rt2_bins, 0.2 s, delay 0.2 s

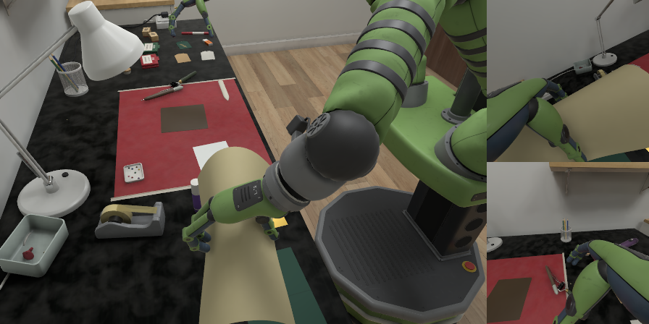R 679 -525 192, 19 46 -87, 93 -37 0, 118, tips 15 -28 141, 23 110 144, 6 110 144. L 715 379 202, -2 -21 -98, -100 9 0, 94, tips 15 15 145, 23 -92 144, 6 -95 144. Camera 788 730 661, -17 -74 -65, -97 23 0

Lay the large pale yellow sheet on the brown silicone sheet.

0 128 128 128 128 128 128 0 128 128 128 128 128 128 128 128 128 124 110 131 124 127 130 56 128 128 128 128 128 128 128 128 128
